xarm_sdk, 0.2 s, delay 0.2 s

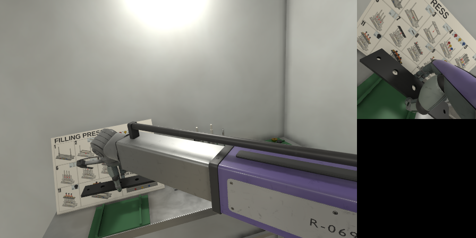R 663 525 965, 0 0 -100, 100 5 0, 51, tips 16 15 122, 23 82 123, 6 81 123, -8 28 68, -17 30 59. Base. Camera 8 356 1366, 95 -12 -29, -16 -98 -14
arm.set_servo_cartesian([663.3, 524.5, 965.2, -179.9, 0.0, 92.7])
arm.set_gripper_position(470)
arm.move_thumb(15.7, 14.9, 121.9)
arm.move_index(23.5, 82.2, 123.4)
arm.move_middle(6.4, 80.5, 122.9)
arm.move_ring(-7.9, 28.4, 67.7)
arm.move_little(-16.7, 30.2, 58.6)
base.move(0.0, 0.0, 0.0)

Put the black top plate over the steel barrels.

arm.set_servo_cartesian([675.7, 483.0, 1059.4, -179.9, 0.1, 92.2])
arm.set_gripper_position(337)
arm.move_thumb(15.1, 30.9, 118.9)
arm.move_index(22.6, 80.6, 123.8)
arm.move_middle(6.1, 66.5, 119.9)
arm.move_ring(-7.9, 28.5, 62.7)
arm.move_little(-16.6, 31.1, 57.0)
base.move(0.0, -0.1, 0.0)
